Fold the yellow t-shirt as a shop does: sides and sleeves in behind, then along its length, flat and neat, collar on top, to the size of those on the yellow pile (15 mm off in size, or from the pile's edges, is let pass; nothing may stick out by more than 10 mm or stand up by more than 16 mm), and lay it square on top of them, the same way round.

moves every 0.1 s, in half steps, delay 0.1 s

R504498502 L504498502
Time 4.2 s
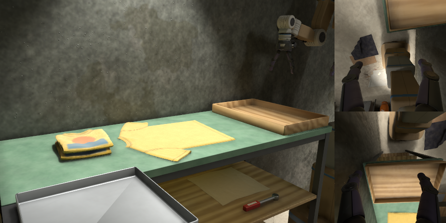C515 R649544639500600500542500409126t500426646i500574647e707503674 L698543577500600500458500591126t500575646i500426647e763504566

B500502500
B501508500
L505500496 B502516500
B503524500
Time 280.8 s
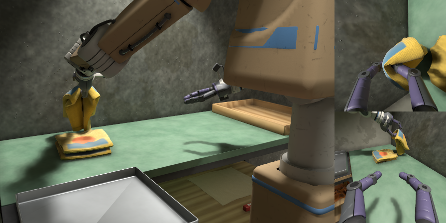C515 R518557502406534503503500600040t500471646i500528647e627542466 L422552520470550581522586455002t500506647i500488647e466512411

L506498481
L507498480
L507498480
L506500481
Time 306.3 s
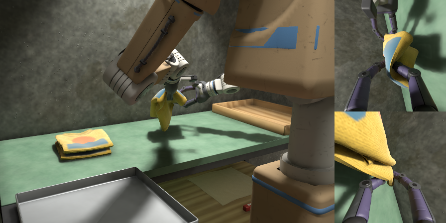C515 R511569557416536540498424565001t500492647i500509648e610515499 L501554523494550586508586450002t500506647i500488647e479526409

R508504494 L509508496
R512502493499500498500 L512504493
R517504493498500497500 L515504494
R519502491496500498500 L517504493
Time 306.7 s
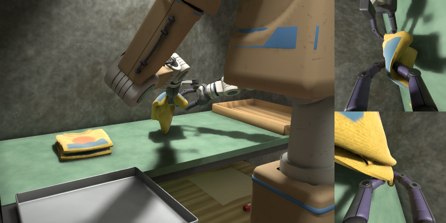C515 R512571556417538540498425566001t500492647i500509648e611516499 L502557522494550586508586450002t500506647i500488647e480527408

R521500492 L517504493
R520502493499500498500 L519504491
R519504491498500497500 L519504491
R517504490496500498500 L519506491
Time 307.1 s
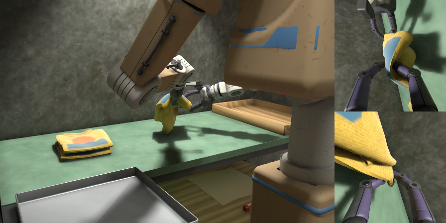C515 R516573555417540540497426567001t500492647i500509648e616517501 L506559521494550586508586450002t500506647i500488647e482529408

R517504490496500498500e511494509 L519506491
R519504491498500497500 L519506491
R519504491498500497500 L519506491
R520504490496500498500 L517506490
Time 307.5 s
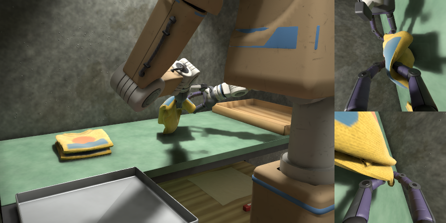C515 R519575554418543539495428569001t500492647i500509648e621516503 L509561520494551586508586450002t500506647i500488647e484530408

R520504490496500498500 L519508489
R520506490498500497500 L519508489
R517506490498500497500 L519508489
R516506488496500498500 L519508489
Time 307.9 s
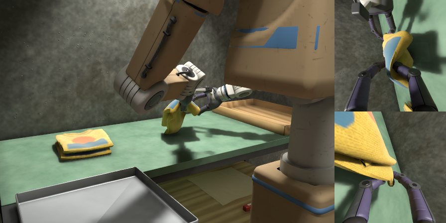C515 R524577552419545538494430571001t500492647i500509648e625517504 L513563518494551586508586450002t500506647i500488647e485531407

R517506490496500498500 L516510488
R517508490498500497500 L515512487
R516510488498500497500 L515512487
R517512485 L517514485
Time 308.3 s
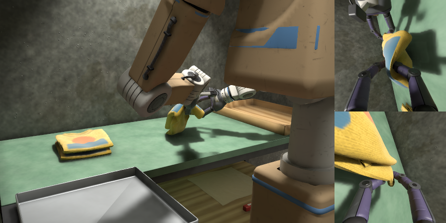C515 R527579551420548537493432573001t500492647i500509648e629517505 L517566516494550586508586450002t500506647i500488647e487532406

R517512485496500498500 L517518485
R517512485 L515518484e504502499
R515512487498500497500 L515518484
R515514487498502497500 L515518484
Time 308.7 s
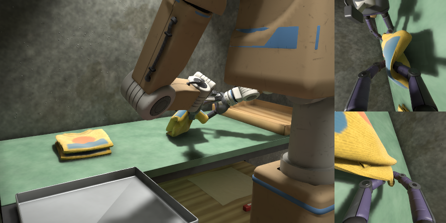C515 R531582548421550536492434574001t500492647i500509648e632519504 L520570513494550586508586450002t500506647i500488647e489534406

R515512487 L515518484
R515510487499500498500 L514516485
R512508489 L512514486
R511510487496500498500 L509516486
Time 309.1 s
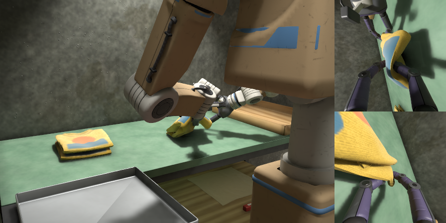C515 R534586546422552536491435575001t500492647i500509648e634520503 L523574511494550586508586450002t500506647i500488647e491535404

R511508487 L509514486
R509508489499500498500 L511512487
R510508490499500498500 L511512487
R510508490 L511514487
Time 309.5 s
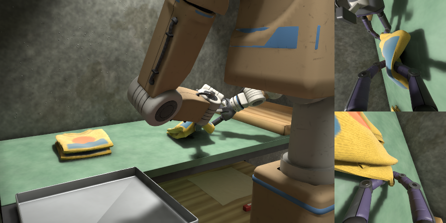C515 R536588543423553535491436577001t500492647i500509648e636521503 L526578508494550586508586450002t500506647i500488647e493536403

R510506490499500498500 L508512487
R507504490 L509510489
R506502491 L506508491
R505500494 L504504492
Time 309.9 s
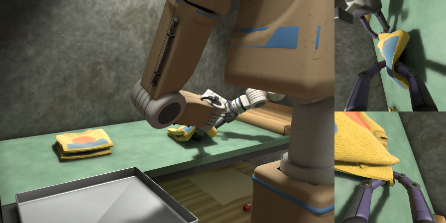C515 R538590542423554534490437577001t500492647i500509648e637522502 L528581506494550586508586450002t500506647i500488647e495538402

R505496496 L502502493
L502500496
hold
hold
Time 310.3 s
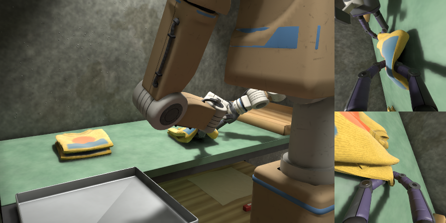C515 R539591541423554534490437577001t500492647i500509648e638522502 L528582505494550586508586450002t500506647i500488647e495538402

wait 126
Rt500511494i500484492
Rt500500497i500497496
Rt500489498i500509498
Rt500487499i500512499
Rt500487500i500513500
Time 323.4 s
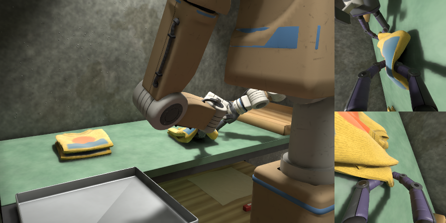C515 R539591541423554534490437577015t500483646i500515646e638522502 L528582505494550586508586450002t500506647i500488647e495538402

Rt500495501i500507501
Rt500499500
Rt500501500
Ri500499500
R500498497
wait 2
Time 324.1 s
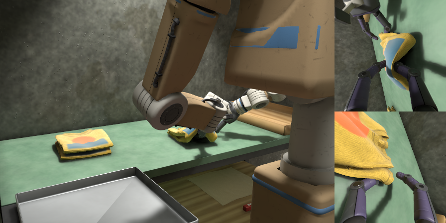C515 R539591541423554534490437577027t500478646i500521647e638522502 L528582505494550586508586450002t500506647i500488647e495538402

R499498498
hold
R500498497
hold
R503498498
R506496498
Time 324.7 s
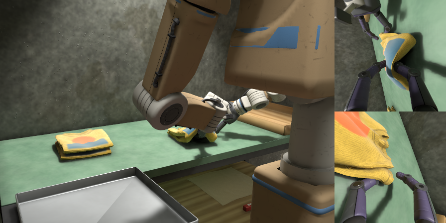C515 R539591541423554534490437577026t500478646i500521647e638522502 L528582505494550586508586450002t500506647i500488647e495538402

R513496498
R519498499
R523498501
R524496500
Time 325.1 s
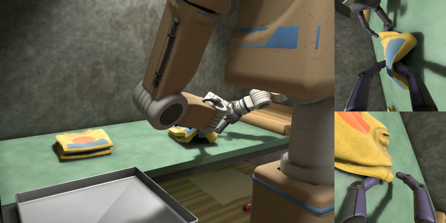C515 R542591542423554534490437577026t500478646i500521647e640522502 L528582505494550586508586450002t500506647i500488647e495538402

R527498500e518492507
R527498500
R523498501
R518496501
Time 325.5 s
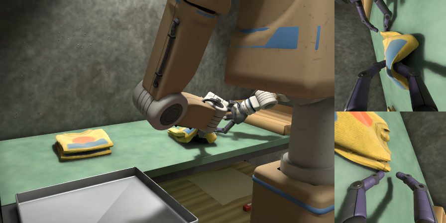C515 R548591542424554535490437577026t500478646i500521647e645520503 L528582505494550586508586450002t500506647i500488647e495538402

R514492502498500501500
R512488503496498501500
R511482505496498501500
R507476502497498502500
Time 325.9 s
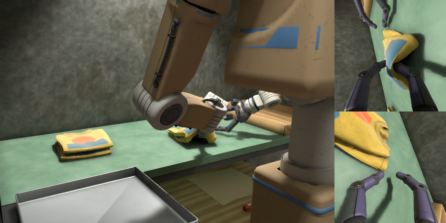C515 R551590543423555533490439578026t500478646i500521647e648519504 L528582505494550586508586450002t500506647i500488647e495538402

R504470502497498502500
R501470502497496502500
R500470503497496502500
R494472502496498501500
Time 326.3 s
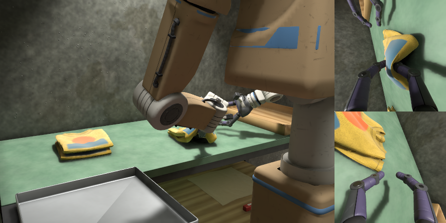C515 R552585544421554530489440580026t500478646i500521647e651516505 L528582505494550586508586450002t500506647i500488647e495538402

R488470504494498502500
R482470503495498504500
R482470503497496502500
R480470503497496502500
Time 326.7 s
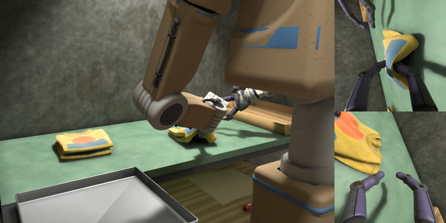C515 R549579545420554527489443582026t500478646i500521647e651514507 L528582505494550586508586450002t500506647i500488647e495538402

R484478502494498502500
R490484500494498502500
R494490499
hold
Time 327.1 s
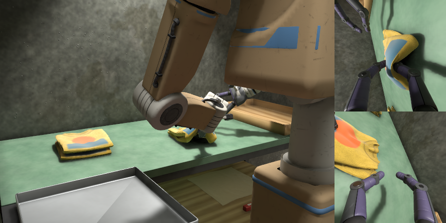C515 R546575546419553523489446583026t500478646i500521647e649512509 L528582505494550586508586450002t500506647i500488647e495538402

R498496497
hold
hold
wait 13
R499498496502498499500
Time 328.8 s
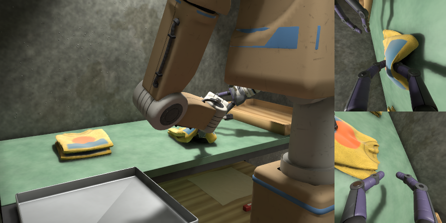C515 R546575546419553523488446583026t500478646i500521647e649512509 L528582505494550586508586450002t500506647i500488647e495538402

R499498496503496498500 L499494498
R501500494508492497500 L498492501
R501502492511488495500 L498490501
R501504492513484491500 L498488501
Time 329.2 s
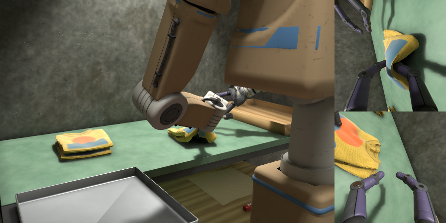C515 R546576545419554522484443581026t500478646i500521647e649511509 L528582506494550586508586450002t500506647i500488647e495538402

R500504490515482489500 L497486502
R502506489517480490500 L498484504
R505504489519478489500e487482512 L498482504
R503506488519476486500 L498480504
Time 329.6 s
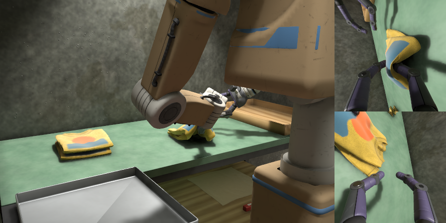C515 R546578544420558517468436570026t500478646i500521647e648510510 L528579507494551586508586450002t500506647i500488647e494537402

R503506488519476486500 L498482504
R503506488521476487500 L499482506
R504508485521476487500 L499482506
R502506486519476486500 L498482504
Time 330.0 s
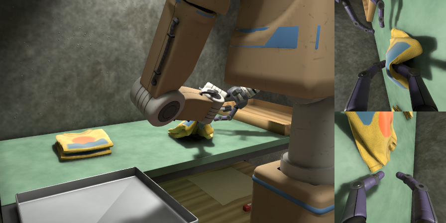C515 R548580542423563512451430552026t500478646i500521647e645506513 L527576509494550586508586450002t500506647i500488647e494537403

R501506487519476486500 L498482504
R502506489516478488500 L498484504
R502504489515482489500 L498484504e493492510
R503502490513484491500 L497486502
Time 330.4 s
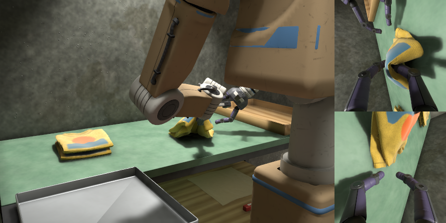C515 R548582539428569508437430533026t500478646i500521647e643503514 L527573510494551586508586450002t500506647i500488647e493536405

R503502490511486492500 L498490501
R500500493508490494500 L500492500
R499500496505494496500 L499492498
L499494498
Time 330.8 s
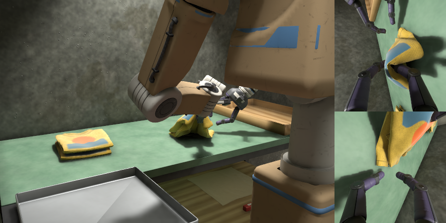C515 R548583538431572507431431522026t500478646i500521647e641502515 L527571511494551586508586450002t500506647i500488647e492535406

hold
hold
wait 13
R500496493496510505500t500495500i500505500
R501498487491518509500
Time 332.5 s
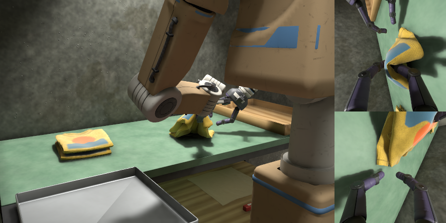C515 R549583538431572507431431521026t500478646i500521647e641502515 L527571511494551586508586450002t500506647i500488647e492535406

R501498482489520513500
R502498479489522513500
R501500477491522511500
R498500474489522513500
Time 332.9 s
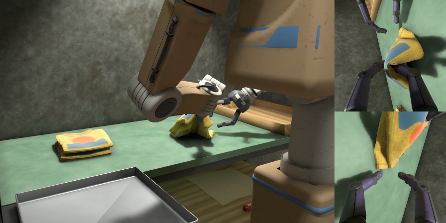C515 R549584535427567512440428536036t500473646i500526647e646506513 L527571511494551586508586450002t500506647i500488647e492535406

R498500474489522513500e511520487
R497500475488522511500
R493502478488522511500
R491502481491520511500
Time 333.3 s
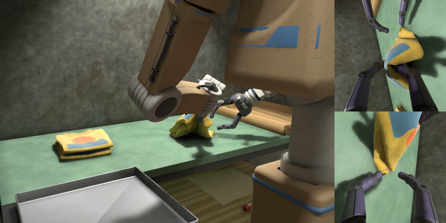C515 R548584531424562519453428551036t500473646i500526647e649510510 L527571511494550586508586450002t500506647i500488647e492535406

R489504488494514509500
R487504492496510505500
R486506495498508504500
R484508495498506504500
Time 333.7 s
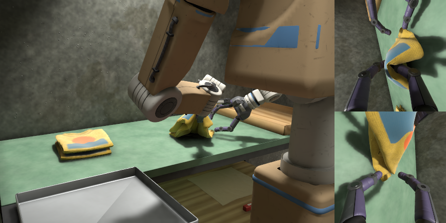C515 R546585528423559525465428560036t500473646i500526647e649515507 L527571511494551586508586450002t500506647i500488647e492535406

R484506495497506502500
R485504496497506502500
R484502499
R484498502
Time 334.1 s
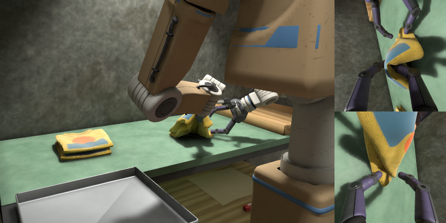C515 R543587528423558527469429563036t500473646i500526647e645518505 L527571511494551586508586450002t500506647i500488647e492535406

R481496501
R482498503
R482498506
R483496507
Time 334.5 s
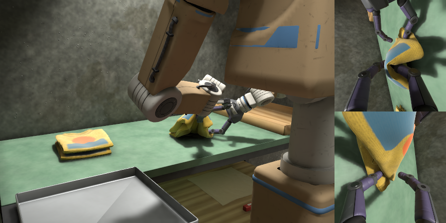C515 R538588529423557527470429564036t500473646i500526647e641518505 L527571511494551586508586450002t500506647i500488647e492535406

R483496507
R486496508
R488492507
R489488505
